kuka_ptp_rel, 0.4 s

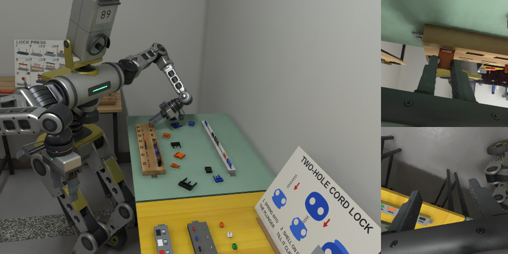R joints 138 77 -125 104 -78 99 -56, 381 -410 222, 0 0 -100, -98 17 0, 70. L joints 61 103 -99 118 -56 87 -138, 110 341 51, -57 -58 -58, 68 -73 6, 21. Torso joints 332. Base. Camera 995 -866 790, -43 78 -45, 86 51 7

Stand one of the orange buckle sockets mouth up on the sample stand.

R: PTP_REL {A1 -0.05, A2 -0.06, A3 -0.03, A4 -0.07, A5 0.01, A6 -0.06, A7 -0.03}
L: PTP_REL {A1 -1.31, A2 -4.78, A3 -0.95, A4 -4.64, A5 1.97, A6 1.90, A7 0.72}
L: GRIP(0.3)
